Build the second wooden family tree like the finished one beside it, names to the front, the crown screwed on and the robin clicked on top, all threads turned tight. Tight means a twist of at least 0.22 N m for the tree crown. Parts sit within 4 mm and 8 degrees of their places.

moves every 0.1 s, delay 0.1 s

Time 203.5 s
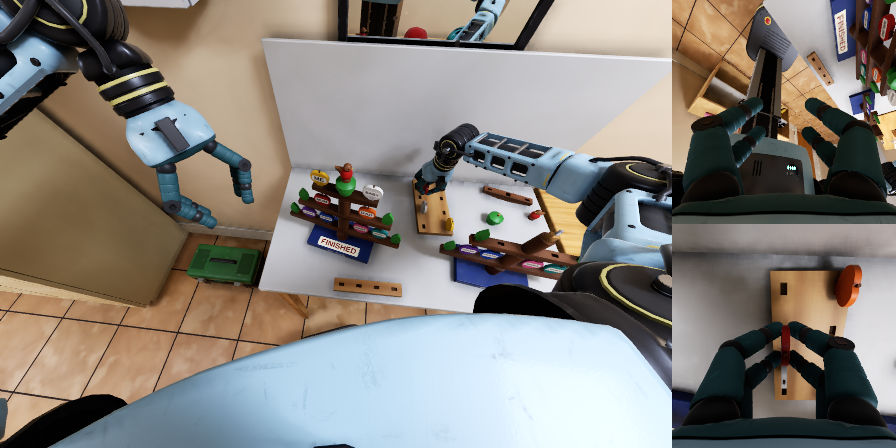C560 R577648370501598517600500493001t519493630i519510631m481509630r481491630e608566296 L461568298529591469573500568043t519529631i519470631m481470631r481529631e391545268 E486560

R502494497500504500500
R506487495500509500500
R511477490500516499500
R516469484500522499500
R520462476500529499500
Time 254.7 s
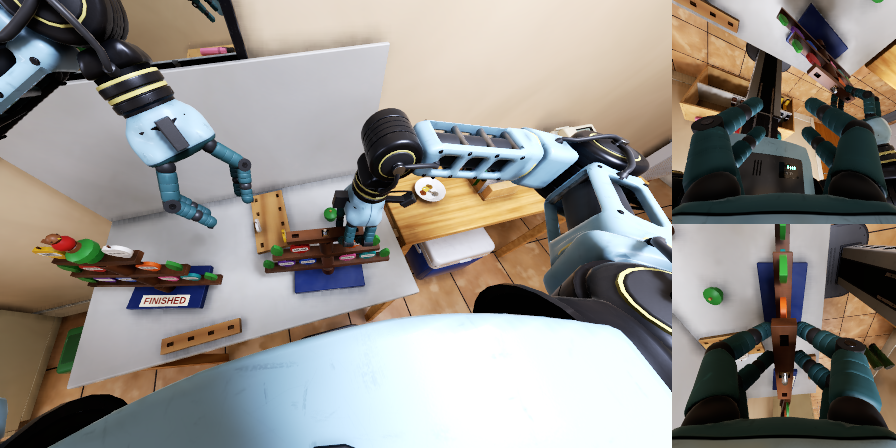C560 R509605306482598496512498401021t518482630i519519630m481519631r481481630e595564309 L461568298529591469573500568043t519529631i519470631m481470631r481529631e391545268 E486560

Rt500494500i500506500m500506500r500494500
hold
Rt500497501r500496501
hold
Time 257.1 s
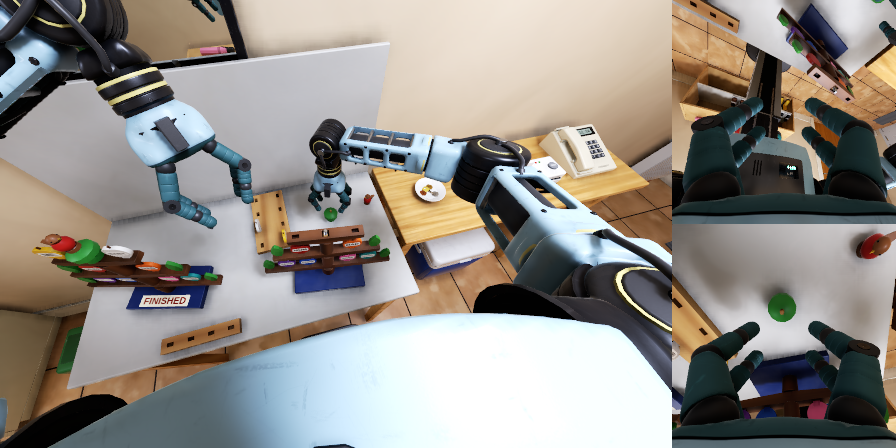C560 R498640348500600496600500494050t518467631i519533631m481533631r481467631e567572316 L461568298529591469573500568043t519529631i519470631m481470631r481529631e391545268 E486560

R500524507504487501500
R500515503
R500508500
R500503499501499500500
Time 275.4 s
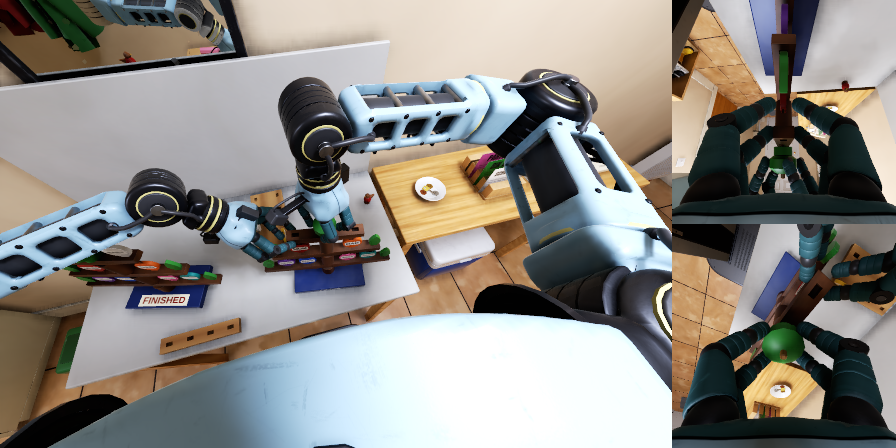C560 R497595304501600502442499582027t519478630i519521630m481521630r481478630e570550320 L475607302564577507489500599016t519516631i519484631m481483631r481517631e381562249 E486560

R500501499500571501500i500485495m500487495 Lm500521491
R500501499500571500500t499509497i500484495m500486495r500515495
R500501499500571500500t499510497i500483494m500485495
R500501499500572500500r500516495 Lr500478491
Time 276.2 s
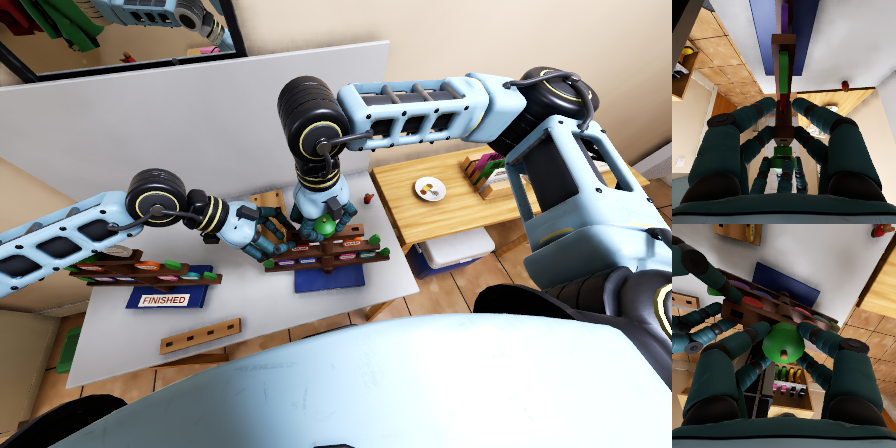C560 R497595304502600499592499539026t519479630i519521630m481520630r481479630e570549320 L475607302564577507489500599016t519516631i519484631m481483631r481517631e381562249 E486560

R500501499500571500500 Lr500477490
R500501500500571500500
R500501500500571500500 Lm500523490
R500501500500571500500
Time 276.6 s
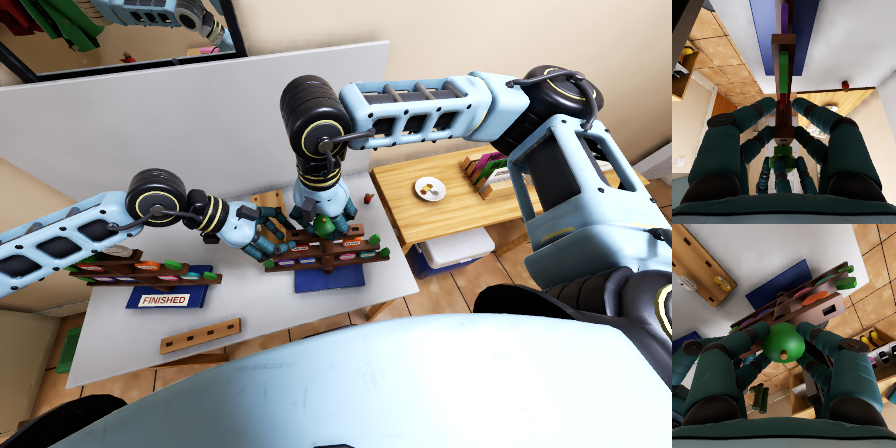C560 R497595304501600498588499453026t519479630i519521630m481521630r481479630e571549320 L475607302564577507489500599016t519516631i519484631m481483631r481517631e381562249 E486560

R500501500500571500500
R500501500500571500500 Lr500476489
R500501499500572500500
R500501499500572500500
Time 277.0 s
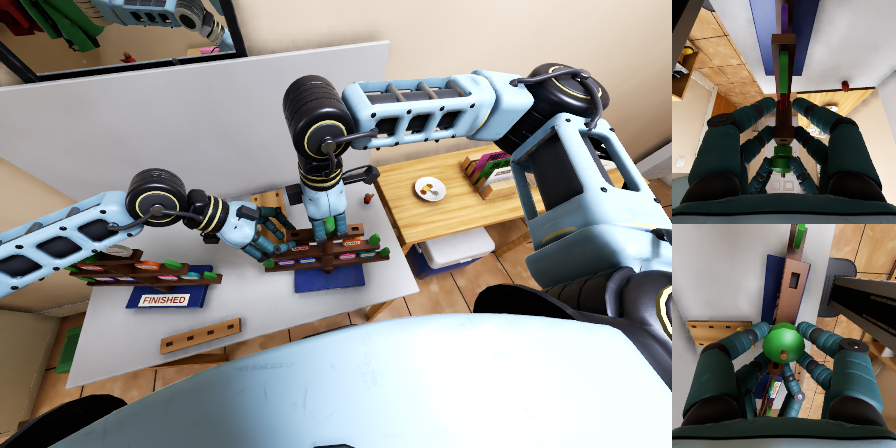C560 R497595304499600499508499400026t519478630i519521630m481520630r481479630e572548320 L475607302564577507489500599016t519516631i519484631m481483631r481517631e381562249 E486560

R500501500500571500500e503495500
R500501500500571500500 Lm500524489
R500501499500567500500t500507498i500488496m500489496r500511496
R501501499500546500500t500502499i500496499m500496499r500504499 Lr500475489
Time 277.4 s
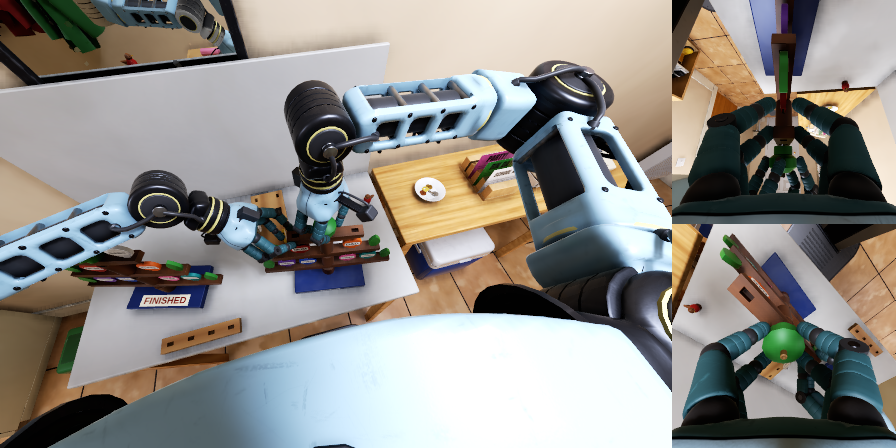C560 R497596304498600500436499423026t519478630i519521630m481520630r481479630e572547320 L475608302564577507489500599016t519516631i519484631m481483631r481517631e381563249 E486560

R501501499500523500500t500499500i500501500m500501500r500499500
Rt500497500i500503500m500503500r500497500 Lm500525489
Rt500497500i500504500m500504500r500497500 L501499499
Lr500475488
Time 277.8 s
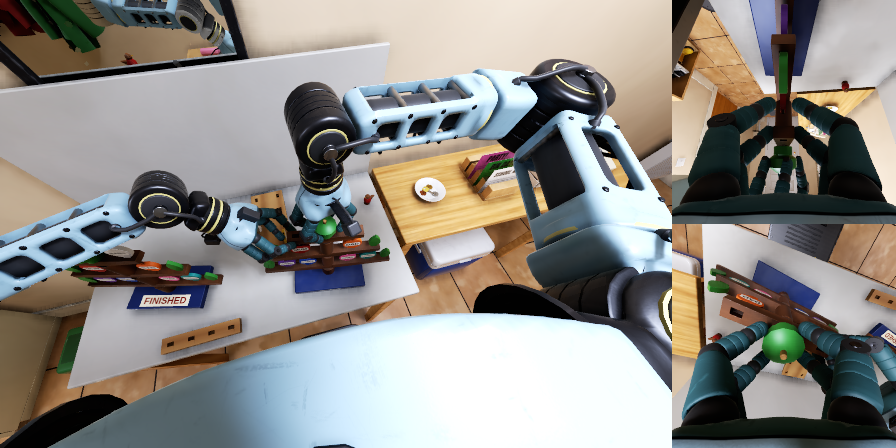C560 R497596304499600501416499446033t519475630i519524630m481523630r481476630e572547320 L475608302564577507489500599016t519516631i519484631m481483631r481517631e381563249 E486560

Rr500498500
Rr500499500
R500500499500496500500t500498501i500502501m500502501r500498501 Lm500525488r500474488
R500500499500475500500m500503501 Lm500526488
R501499500500452500500i500502501r500498501
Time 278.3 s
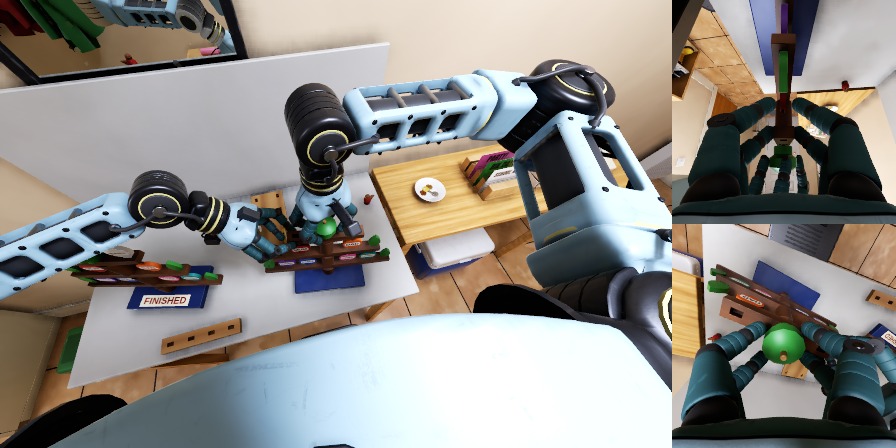C560 R497596304499600500418499443037t519473630i519526631m481526630r481473631e572547320 L475608302564577507489500599016t519516631i519484631m481483631r481517631e381563249 E486560

R501499500500436501500t499499500
R501499499500431501500i500501500r500499500
R501499499500429500500
R501499499501429500500 Lr500474487
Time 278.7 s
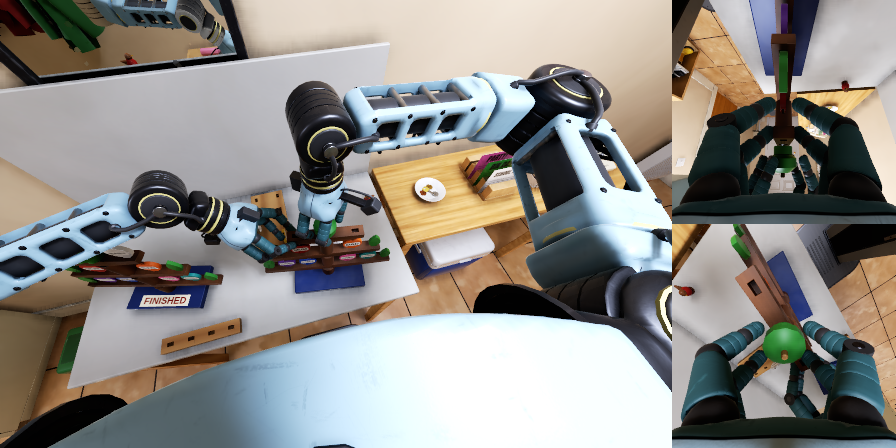C560 R497596304498600499470498404039t519472631i519528631m481528631r481472631e572548320 L475608302564577507489500599016t519516631i519484631m481483631r481517631e381563249 E486560

R500500499501429500500m500501500e498501501 Lm500527488r500473487
R500500499500429500500
R500500499500429500500 Lm500527487
R501499499500429500500
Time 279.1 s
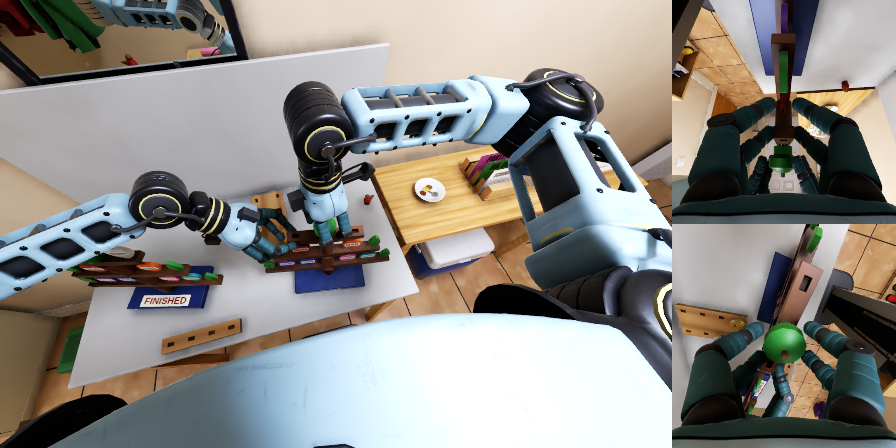C560 R497597304500600498565498424040t518472631i519528631m481528631r481472631e571550320 L475608302564577507489500599016t519516631i519484631m481483631r481517631e381563249 E486560

R501499499500429501500
R501499499500429501500
R501500499500430500500
R501499499501430500500 Lm500528487
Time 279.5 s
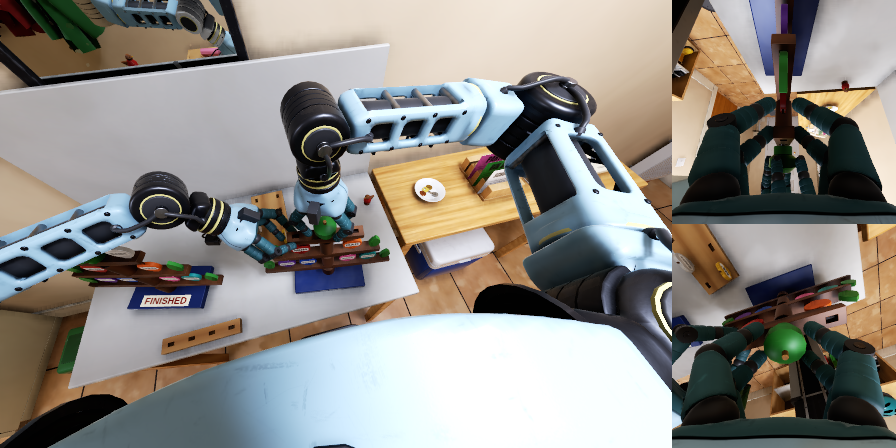C560 R497596304501600498600499492040t518472631i519528631m481528631r481472631e570550320 L475608302564577507489500599016t519516631i519484631m481483631r481517631e381563249 E486560

R501499499501429500500 Lr500472487
R501499499500429501500 Lm500528486r500472486
R501500499500429500500
R501500499500429500500
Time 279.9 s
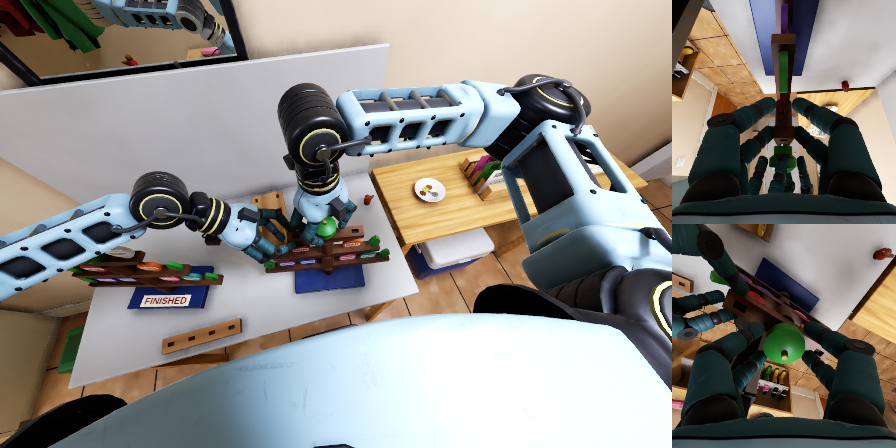C560 R497596304502600500569499572040t518472631i519528631m481528631r481472631e570551320 L475608302564577507489500599016t519516631i519484631m481483631r481517631e381563249 E486560

R501499499500429500500
R501499499500430500500
R501499499500430500500 Lm500529486r500471486
R501500499500429500500
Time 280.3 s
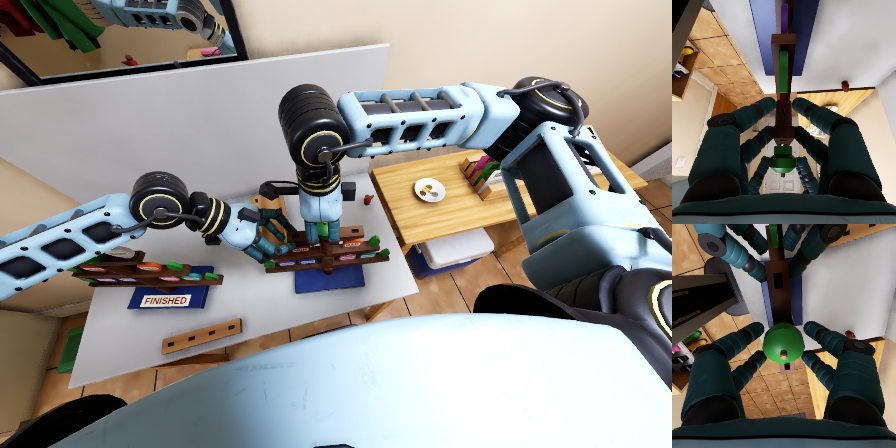C560 R497596304501600502477499597040t518472631i519528631m481528631r481472631e570552320 L475608302564577507489500599016t519516631i519484631m481483631r481517631e381563249 E486560

R501500499500429500500
R501499499500429500500 Lm500529485r500471485
R501499499500429500500
R500499499500433500500
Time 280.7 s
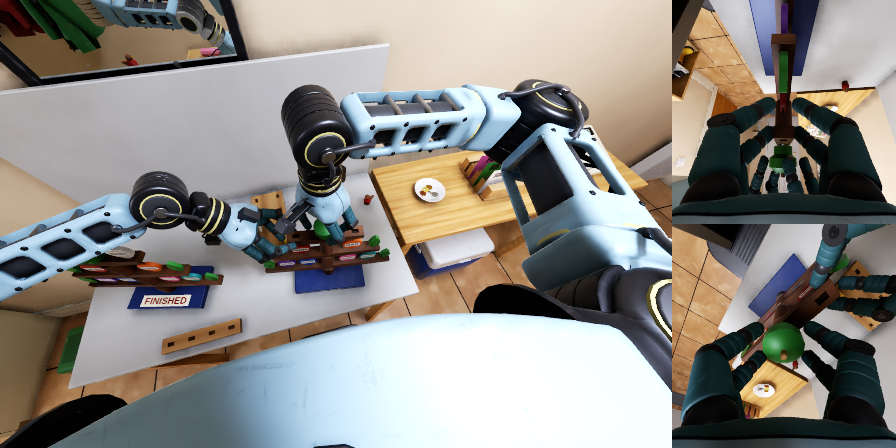C560 R497596304500600502415499552040t518472631i519528631m481528631r481472631e571553320 L475608302564577507489500599016t519516631i519484631m481483631r481517631e381563249 E486560

R500500499500454500500
R501500499500478500500
R501500499 Lm500530485r500470485
hold
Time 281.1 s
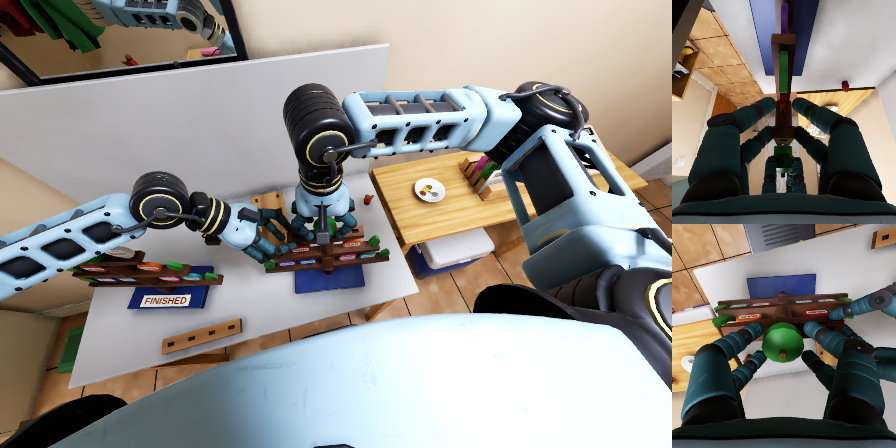C560 R497596304499600501400499492040t518472631i519528631m481528631r481472631e571553320 L475608302564577507489500599016t519516631i519484631m481483631r481517631e381563249 E486560

hold
hold
Lm500530484r500470484
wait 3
R501499500t500504500i500495500m500496500r500505500 Lm500531484r500469484
hold
Rt500504500i500495500m500496500r500505500
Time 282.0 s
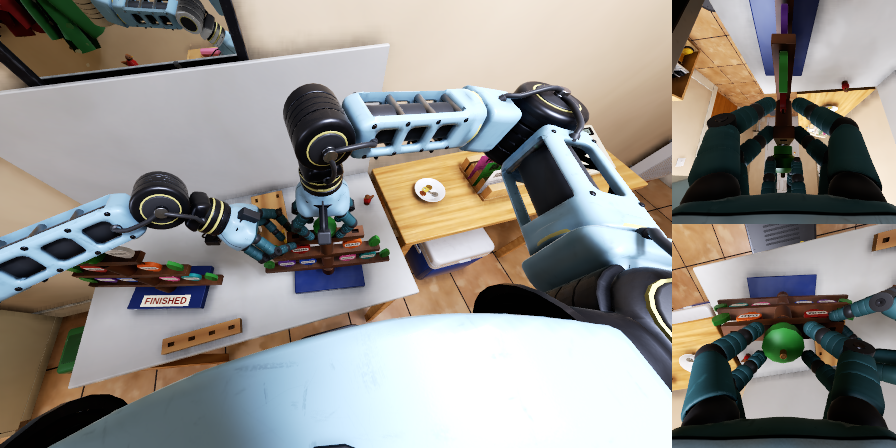C560 R497596304499600501400499492036t518474631i519526631m481527631r481474631e571553320 L475608302564577507489500599016t519516631i519484631m481483631r481517631e381563249 E486560

Rt501500500i500499500m500499500r500501500
Rt500506498i500490497m500491497r500509497
Rt500512497i500482494m500483495r500518494 Lm500531483r500469483
R500500499500504500500t500510497i500484495m500485496r500515495
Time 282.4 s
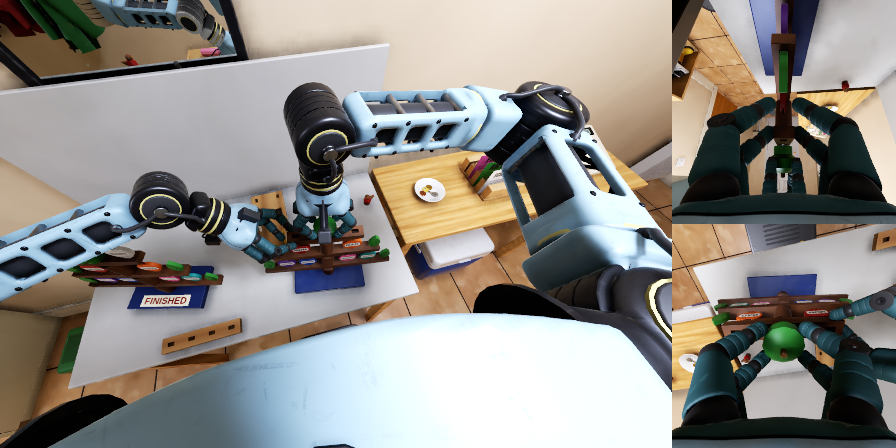C560 R497596304499600501400499492030t519477630i519523631m481522630r481478630e571553320 L475608302564577507489500599016t519516631i519484631m481483631r481517631e381563249 E486560

R500501499500524500500t500510497i500483494m500486496r500516495e501496501
R500502499500548500500t500511497i500482493m500485495r500517494 Le500501501
R500502499500564500500m500486495 Lr500468483
R500501499500570500500m500485495 Lm500532483
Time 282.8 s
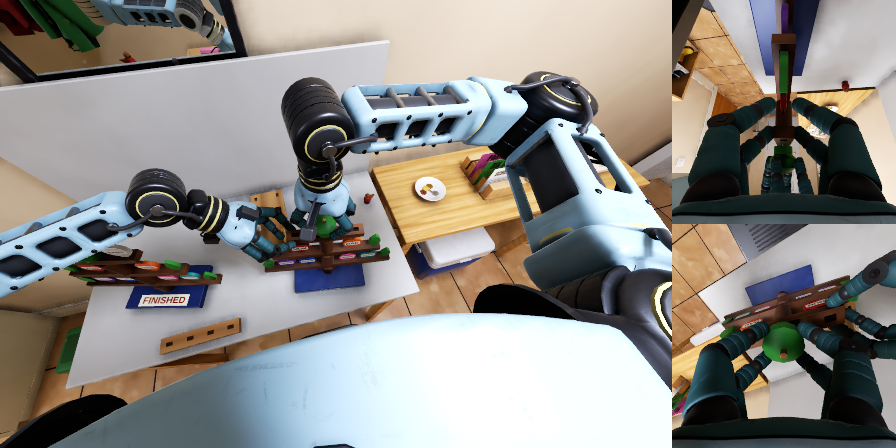C560 R497595305500600502408499539027t519478630i519521630m481520630r481479630e571550320 L475607302564577507489500599016t519516631i519484631m481483631r481517631e381562249 E486560

R500501499500571500500t500512496i500481493m500484494r500519493
R500501499500571500500
R500501499500571501500r500518493
R500501499500571501500t499511497m500485495
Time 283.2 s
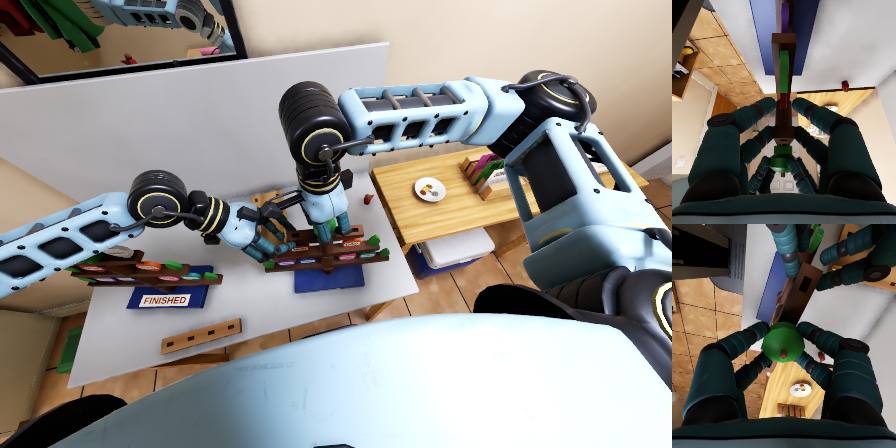C560 R497596305501600502462499592027t519478630i519521630m481520630r481479630e570550320 L475608302564577507489500599016t519516631i519484631m481483631r481517631e381562249 E486560

R500501499500571500500i500482494
R500501499500571500500 Lm500532482r500467482
R500501499500571500500
R500501499500571500500m500485495r500517494
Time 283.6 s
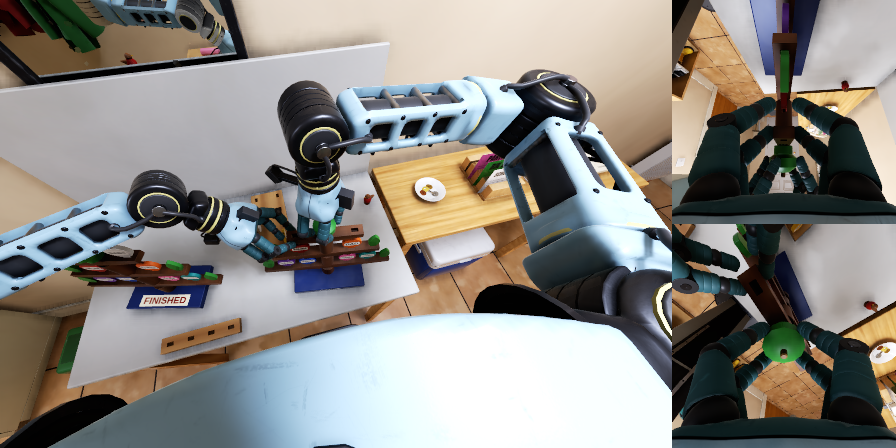C560 R497596304502600500557499582027t519478630i519521630m481520630r481479630e570550320 L475608302564577507489500599016t519516631i519484631m481483631r481517631e381562249 E486560

R500501499500571500500t500510497
R501501500500571500500i500482494
R501501500500572500500i500483494m500486495r500516495 Lm500533482
R501501500500572500500
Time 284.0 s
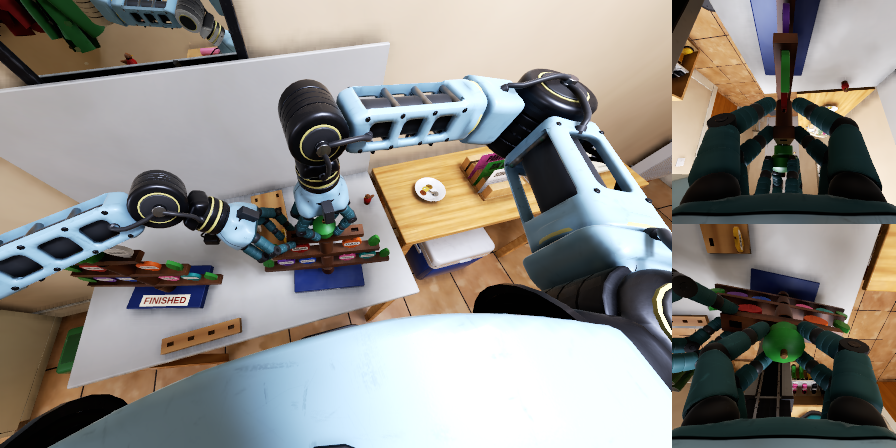C560 R497596304501600499600499507027t519478630i519521630m481520630r481479630e570549320 L475608302564576507489500599016t519516631i519484631m481483631r481517631e381562249 E486560

R501501500500571500500
R501501499500571500500 Lr500467481
R501501499500571500500 Lr500466481
R501501499500571500500
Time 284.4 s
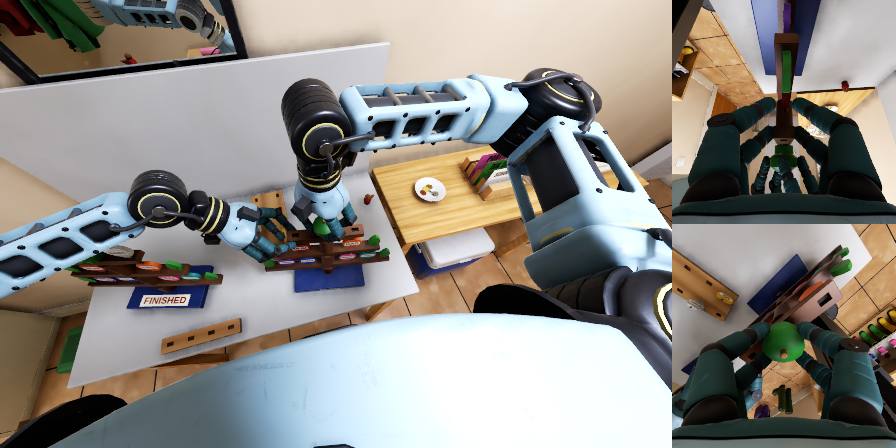C560 R497596304500600498568499427027t519478630i519521630m481520630r481479630e571549320 L475608302564577507489500599016t519516631i519484631m481483631r481517631e381562249 E486560

R501501499500571500500
R501502499500571500500
R501502499500571500500 Lm500533481
R501501499500571500500
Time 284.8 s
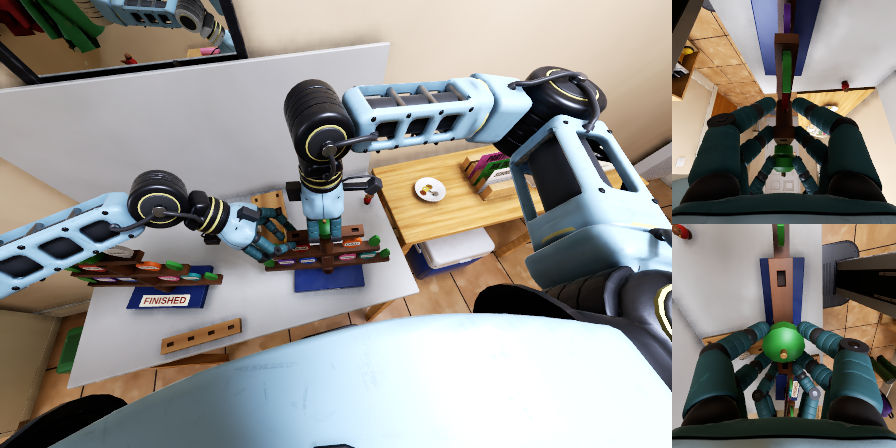C560 R496596304498600499486499401027t519478630i519521630m481520630r481479630e572549320 L475608302564577507489500599016t519516631i519484631m481483631r481517631e381562249 E486560

R501501499499571500500 Lm500534481
R501502499499567500500t500508498i500487496m500489497r500512496 Lr500466480
R501502498500547500500t500503499i500496499m500496499r500504499e501495500
R501501498500523500500t500499500i500501500m500501500r500499500
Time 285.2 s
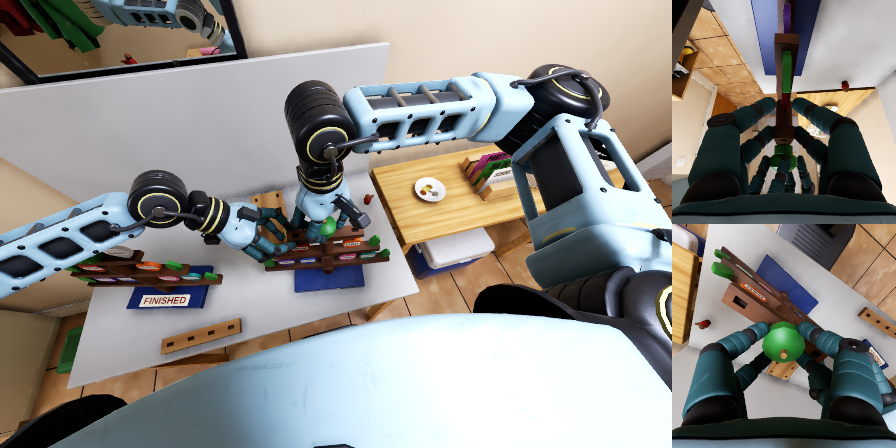C560 R496596305498600501419499441028t519478630i519522630m481521630r481479630e572548320 L475608302564577507489500599016t519516631i519484631m481483631r481517631e381562249 E486560

Rt500497500i500503500m500503500r500497500 Lr500465480
Rt500497500i500504500m500504500r500497500
hold
hold
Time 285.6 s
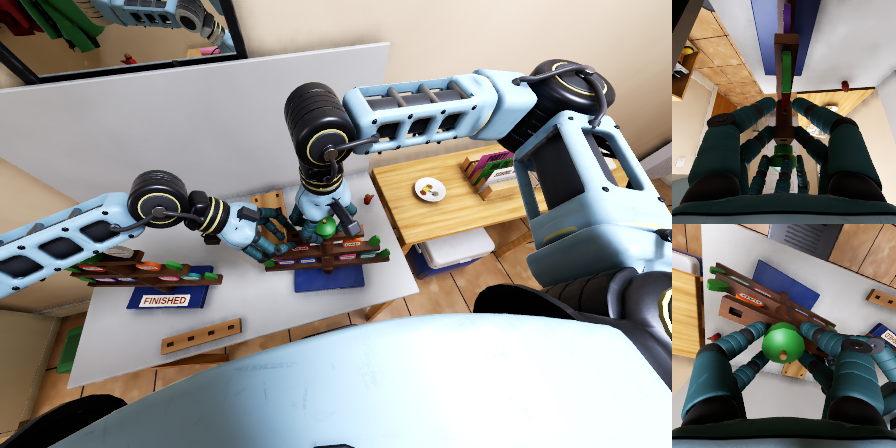C560 R497596304498600500416499446035t519474630i519525630m481524630r481475630e572547320 L475608302564577507489500599016t519516631i519484631m481483631r481517631e381562249 E486560

R501500499
R501500499500496500500
R501500499500476500500 Lm500535481
R501500499500452500500 Lm500535480r500465479
R501499499500436500500
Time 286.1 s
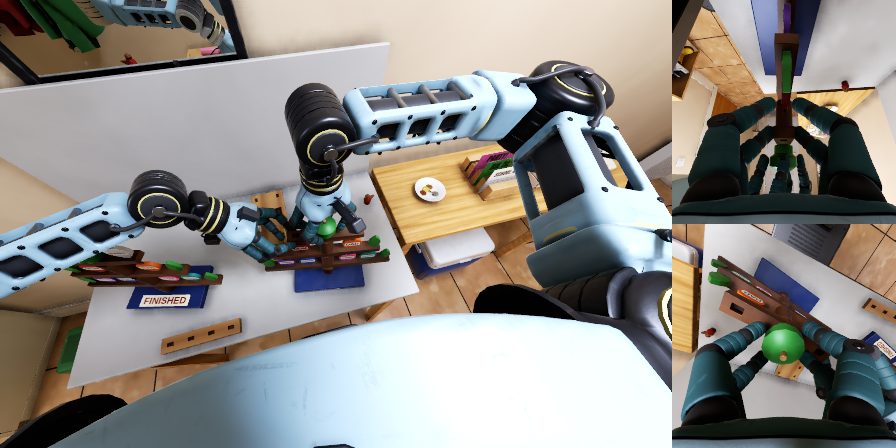C560 R497596304498600500433499426036t519474630i519526630m481525630r481475630e572547320 L475608302564577507489500599016t519516631i519484631m481483631r481517631e381562249 E486560

R501499499500431500500
R500499499500429500500 Lr500464479
R500500499500429501500t500499500i500501500m500501500r500498500
R501500499501429501500m500502500
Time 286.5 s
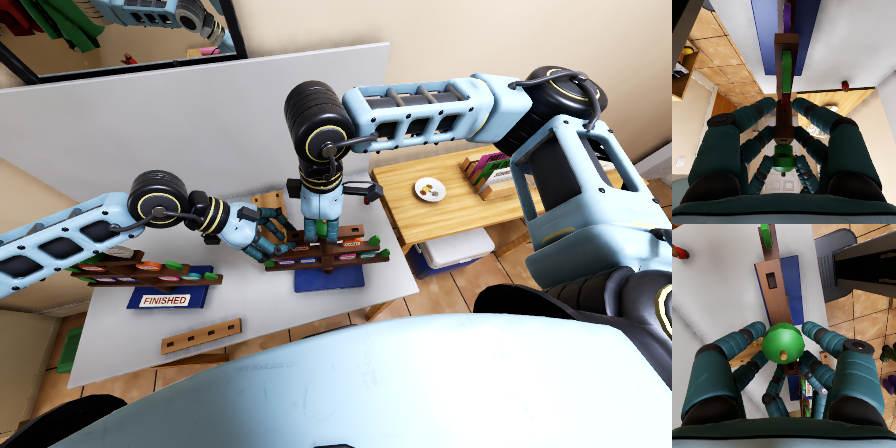C560 R497596304499600498504498400036t519474630i519526630m481525630r481475630e572549320 L475608302564577507489500599016t519516631i519484631m481483631r481517631e381562249 E486560

R501499499501429501500t500499501i500502501m500503501
R501499499501429500500t499499501r500498501
R500499499500429500500
R500499499500429500500
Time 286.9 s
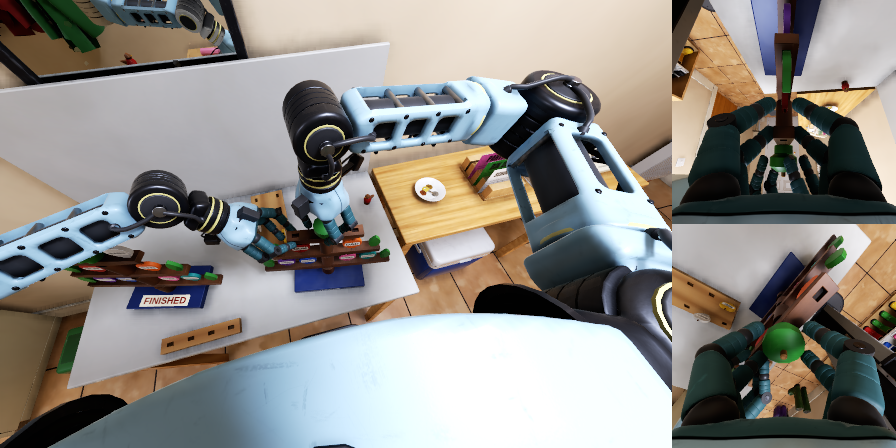C560 R497596304500600498586499450040t518472631i519528631m481528631r481472631e571550320 L475608302564577507489500599016t519516631i519484631m481483631r481517631e381562249 E486560

R501499499500430500500t500499500
R501500499501430500500e499498501 Lm500536480
R501500499500429500500 Lm500536479r500464478
R501500499500429500500
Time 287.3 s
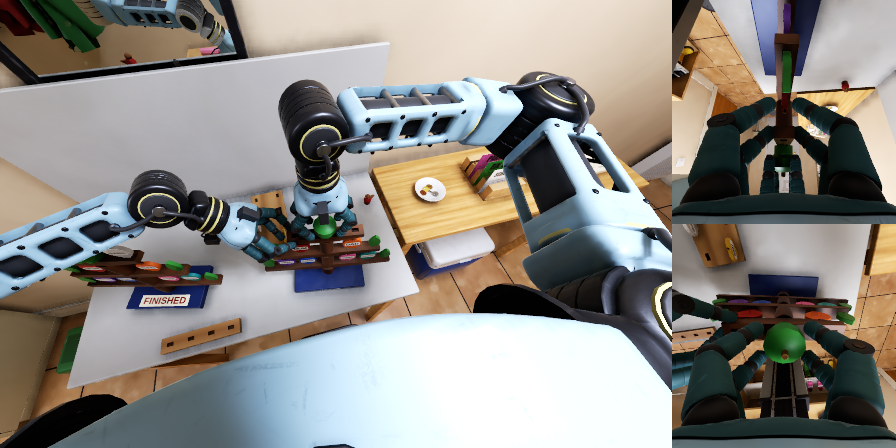C560 R497596304502600499594498535041t518471631i519528631m481528631r481472631e570550320 L475607302564577507489500599016t519516631i519484631m481483631r481517631e381562249 E486560

R501499499500429501500
R501499499500429501500
R501499499500429500500
R501499499500430500500
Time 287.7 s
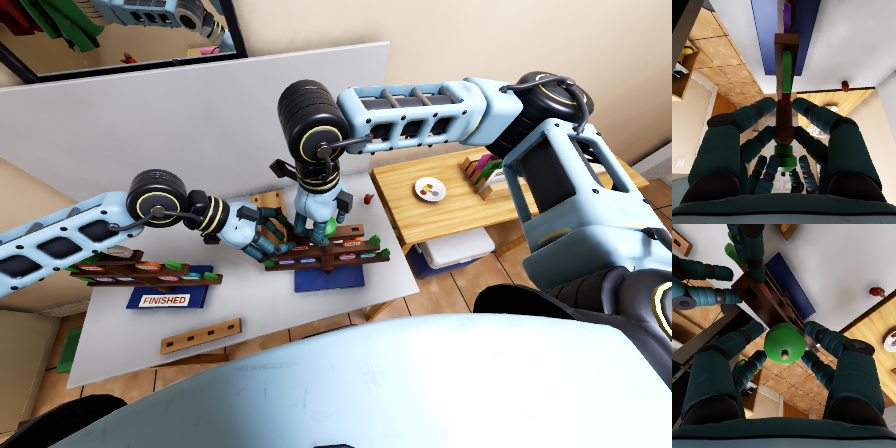C560 R497595304502600500541499591041t518471631i519528631m481528631r481472631e570550320 L475607302564577507489500599016t519516631i519484631m481483631r481517631e381562249 E486560

R501500499500430500500
R501500499500429500500
R501499499500429500500
R501499499500429500500e504499500
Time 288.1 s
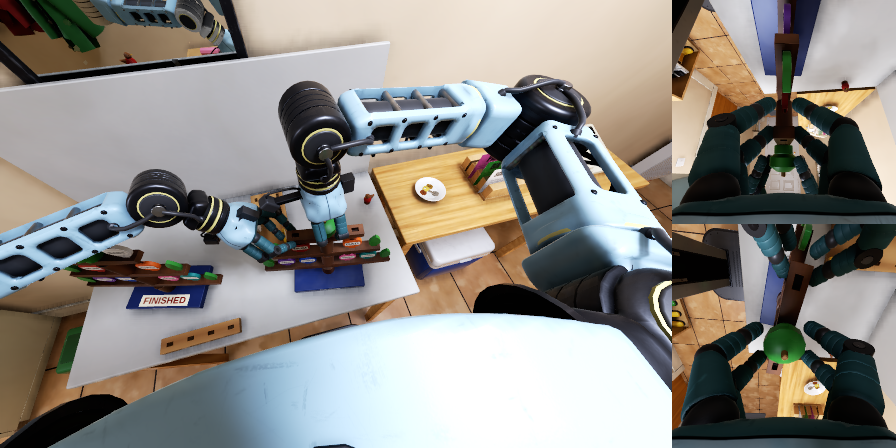C560 R497595304501600502446499584041t518471631i519528631m481528631r481472631e570551320 L475607302564577507489500599016t519516631i519484631m481483631r481517631e381562249 E486560

R501499499500429501500
R501500499500429500500
R501499499500434500500
R501499499500454500500
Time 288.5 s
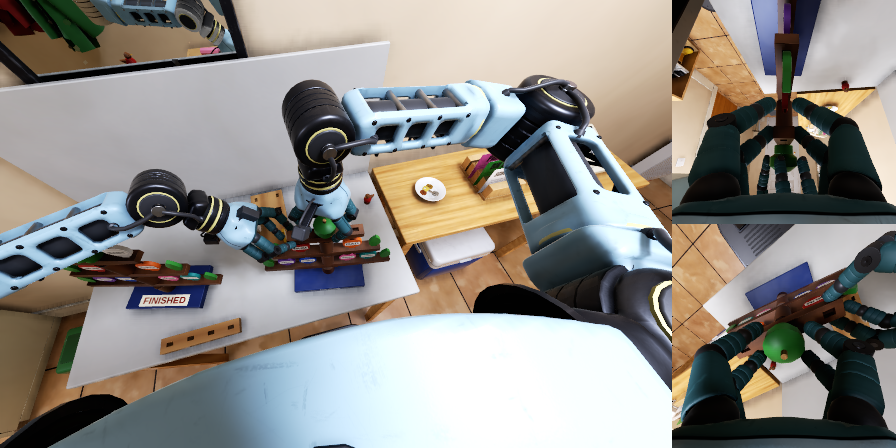C560 R497595304499600501401499512041t518471631i519528631m481528631r481472631e571551320 L475607302564577507489500599016t519516631i519484631m481483631r481517631e381562249 E486560

hold
Lm500536478
R500500499500499500500
hold
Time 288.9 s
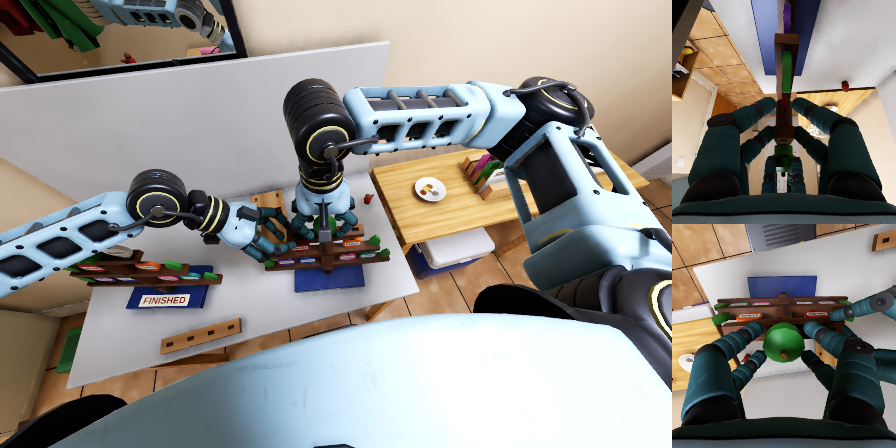C560 R497595304499600501400499492041t518471631i519528631m481528631r481472631e571552320 L475607302564577507489500599016t519516631i519484631m481483631r481517631e381562249 E486560

hold
R501500499
hold
hold
R502500499
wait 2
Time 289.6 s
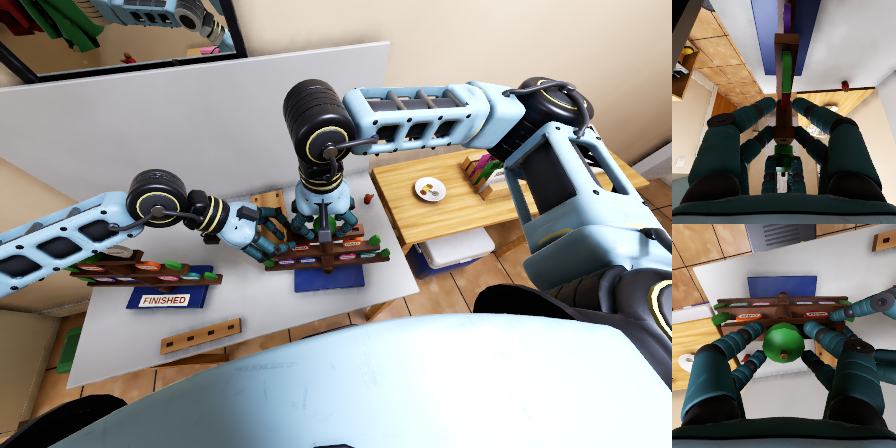C560 R497595304499600501400499492041t518471631i519528631m481528631r481472631e571552320 L475607302564577507489500599016t519516631i519484631m481483631r481517631e381562249 E486560

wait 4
R500500500
Rt500505500i500494500m500495500r500506500 L501500500
hold
Rt500505500
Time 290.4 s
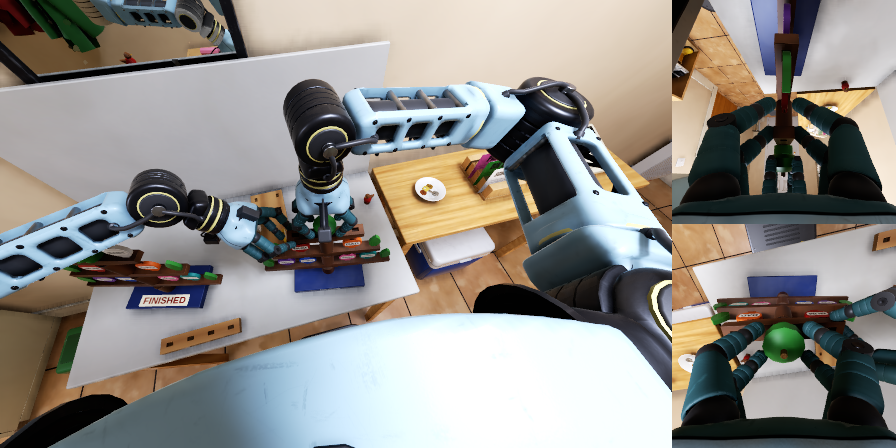C560 R497595305499600501400499492034t518475631i519525631m481525631r481475631e571552320 L475607302564577507489500599016t519516631i519484631m481483631r481517631e381562249 E486560

Ri500495499m500496500r500505499
Rt500508498i500486496m500488497r500513496
Rt500512496i500480493m500482494r500519493
R500500499500504500500t500509497i500484494m500486495r500515495
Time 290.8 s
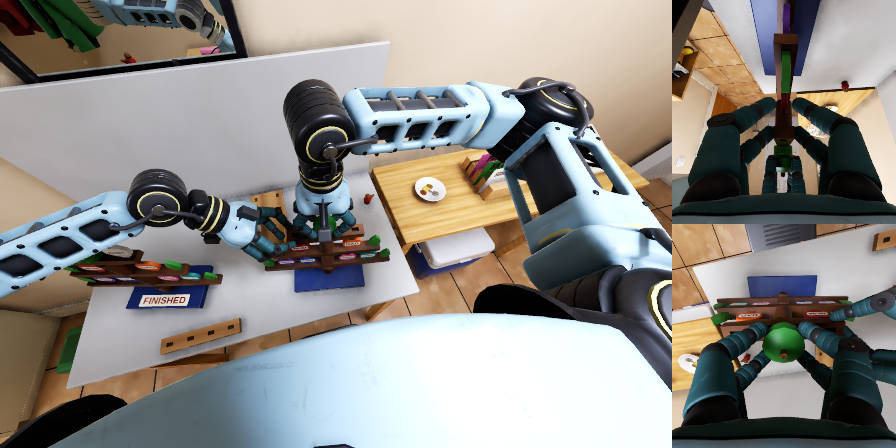C560 R497595305499600501400499492028t519477631i519522631m481521630r481479631e571552320 L475607302564577507489500599016t519516631i519484631m481483631r481517631e381562249 E486560

R501500499500525500500t500507498i500488496m500491497r500512496
R501501499500548500500t500505499i500490497m500493498r500510497
R501501499500564500500m500494498r500509497
R500501499500569500500m500492497r500510497
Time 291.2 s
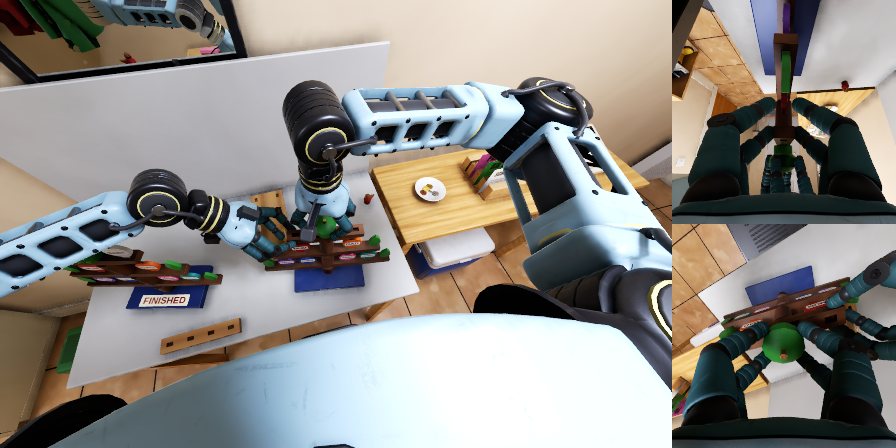C560 R497596305499600501404499529028t519477630i519522631m481521630r481479631e571552320 L475607302564577507489500599016t519516631i519484631m481483631r481517631e381562249 E486560

R500501499500571500500t500506498i500488496m500491497r500511496
R500501499500571500500t500507498i500487496m500490497r500513496
R500501499500571500500t500508498
R500501499500571500500i500486496m500489497r500514496e498497500
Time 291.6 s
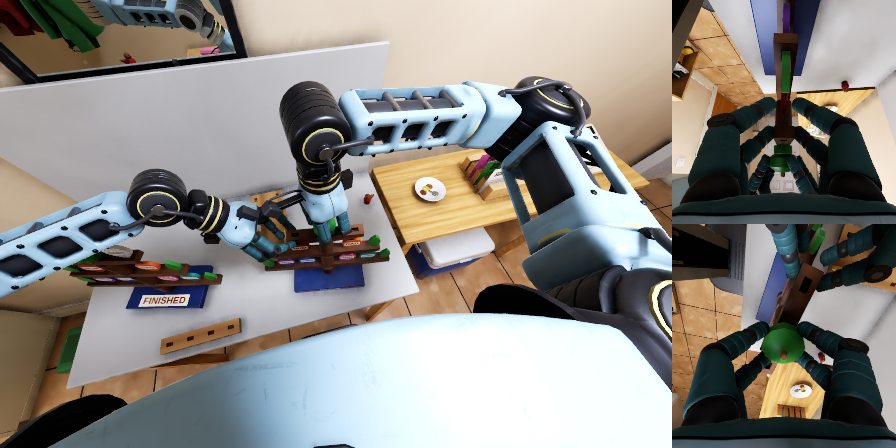C560 R497596305501600501462499593027t519478630i519521631m481520630r481478630e570552320 L475607302564577507489500599016t519516631i519484631m481483631r481517631e381562249 E486560

R500501499500571500500i500486495
R500501499500571500500
R500501499500571500500
R500501499500571500500
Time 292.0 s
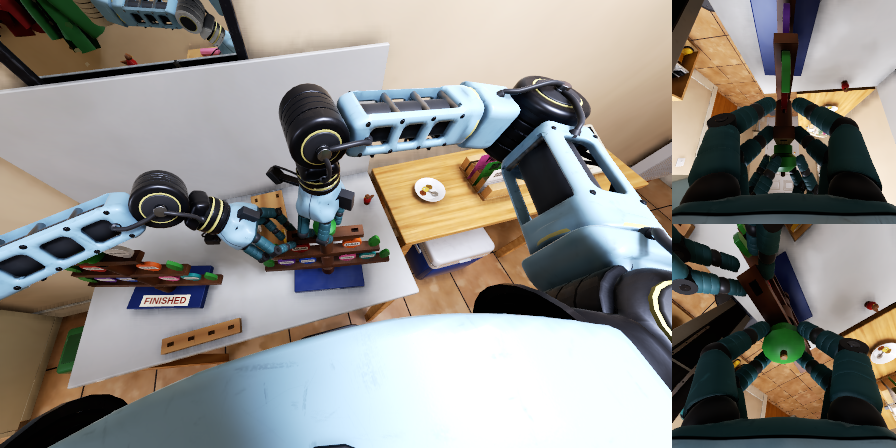C560 R497597305502600500557499582027t519478630i519522631m481521630r481479630e570552320 L475608302564577507489500599016t519516631i519484631m481483631r481517631e381563249 E486560

R500501500500571500500t499506498i500487496m500489497r500512496
R500501500500571500500
R500501500500571500500
R500501500500571500500
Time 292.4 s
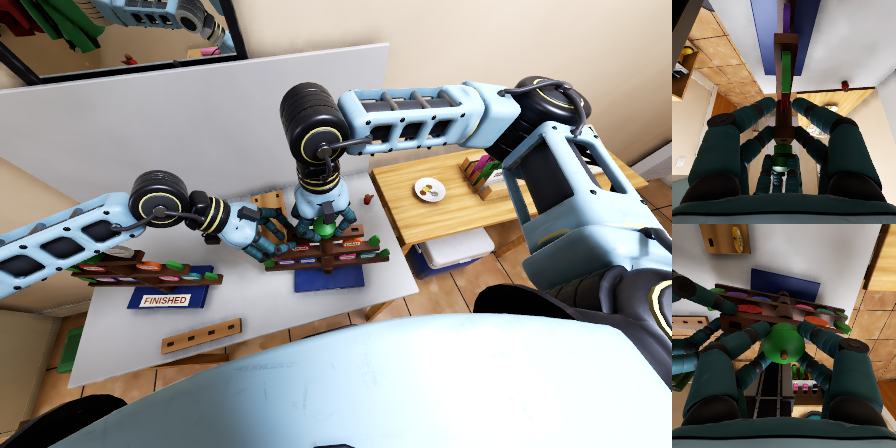C560 R497597305501600499600499507027t519478630i519522631m481521630r481479630e570552320 L475608302564577507489500599016t519516631i519484631m481483631r481517631e381563249 E486560

R500501500500571500500t500507498i500485495m500488496r500513496e503495500
R500501500500571500500
R500501500500571500500
R500501500500571500500 L501499500
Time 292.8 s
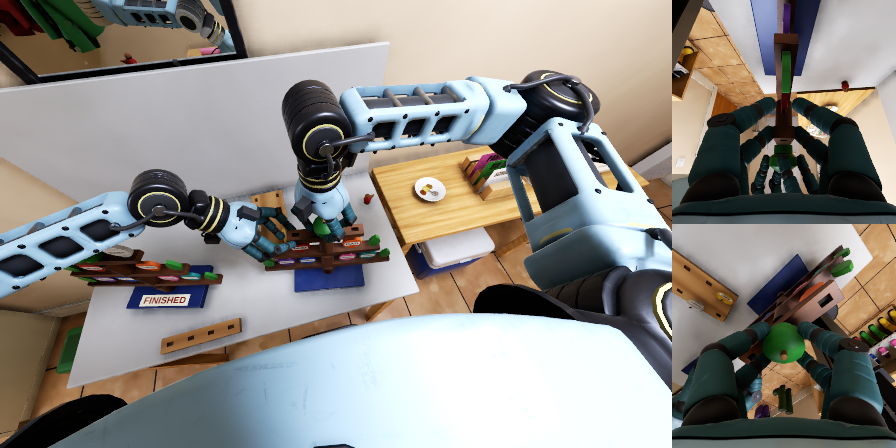C560 R497596305500600498576499435027t519478630i519522631m481521630r481479630e571550320 L475608302564577507489500599016t519516631i519484631m481483631r481517631e381562249 E486560

R501501500500571500500
R501501500500571500500
R501501499500571500500
R501501499500571500500
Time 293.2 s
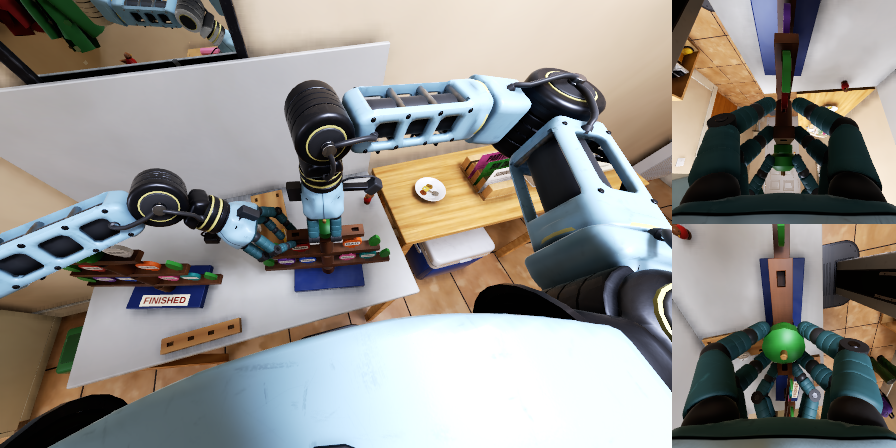C560 R497596305499600499497499400027t519478630i519522630m481521630r481479630e572549320 L475607302564577507489500599016t519516631i519484631m481483631r481517631e381562249 E486560

R501501499500571500500
R501501499500567500500t499506498i501489497m501491497r501510497
R501501499500546500500t500502499i500496499m500497499r500504499
R501501499500523500500t500499500i500501500m500501500r500499500
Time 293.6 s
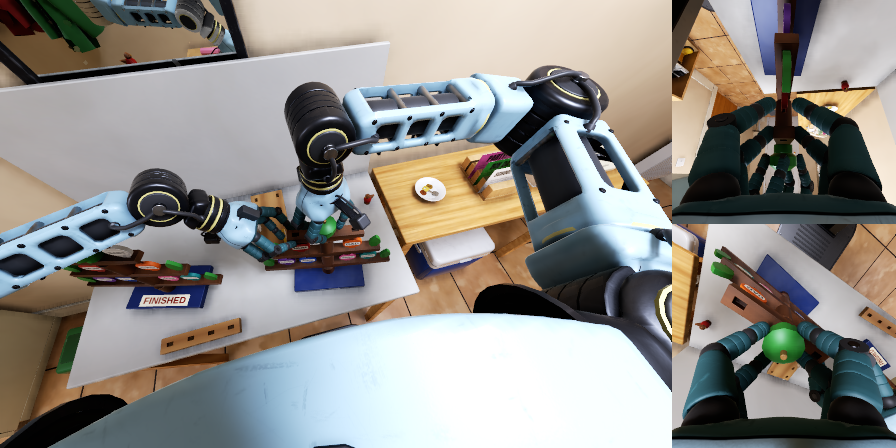C560 R497596305498600501419499441028t519478630i519522630m481521630r481478630e572548320 L475607302564577507489500599016t519516631i519484631m481483631r481517631e381562249 E486560

Rt500497500i500503500m500503500r500497500
Rt500496500i500504500m500504500r500496500
hold
Rt500499500
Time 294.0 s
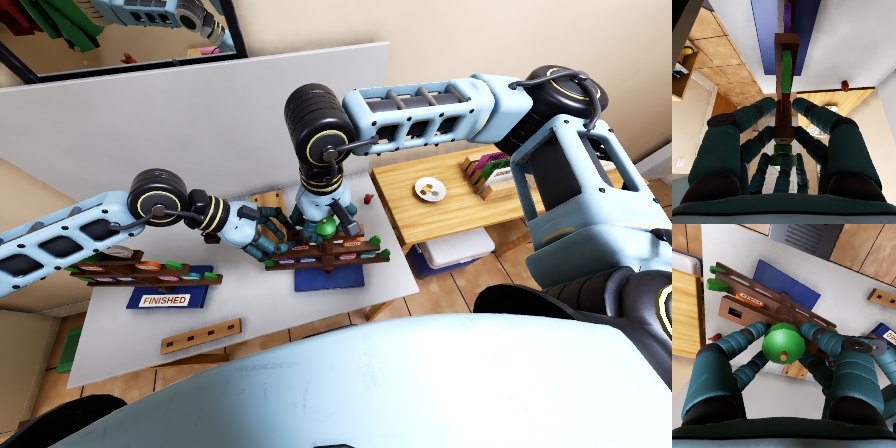C560 R497596305499600501416499446036t519473630i519526631m481525630r481474631e572548320 L475607302564577507489500599016t519516631i519484631m481483631r481517631e381562249 E486560

Rt500499500i500502500m500503500r500498500
R501499499500496500500t500499501m500503501
R501499499500477500500r500498501
R501499499500455500500t500499501i500501501
R500500499500440500500m500501500r500499500
